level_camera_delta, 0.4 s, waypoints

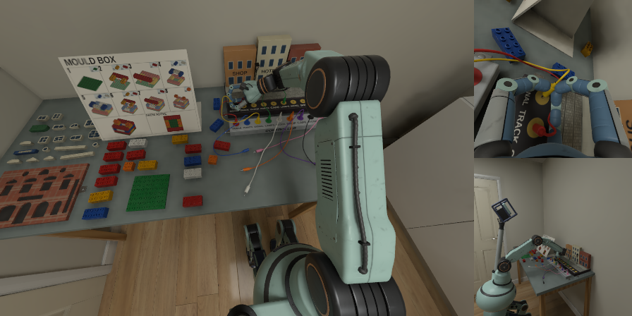R -31 495 578, -83 55 7, 2 -10 99, 6, tips 0 -13 133, 8 7 132, -4 9 132. Base. Camera 552, 0 87 50, 100 0 0

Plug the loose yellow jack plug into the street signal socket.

R513507500498500480494t500512493i490491492m506490492 B500500500
